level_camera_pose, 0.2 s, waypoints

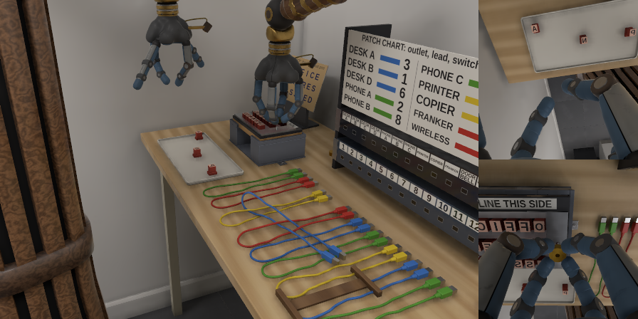R 108 416 1197, 0 100 0, -36 0 -93, 22, tips 0 -21 178, 20 0 177, 0 20 178, -22 0 178. L -195 325 1265, 0 100 0, 86 0 -51, 22, tips 0 21 179, 146 0 158, 0 -21 179, -146 0 157. Camera 550, 0 42 91, 100 0 0
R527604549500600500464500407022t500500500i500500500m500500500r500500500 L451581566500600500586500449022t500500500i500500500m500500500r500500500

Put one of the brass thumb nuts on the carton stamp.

R527607549500600500464500407007t500501500i498500499m500497499r504500498 L451581566500600500587499450022t500499499r502500501
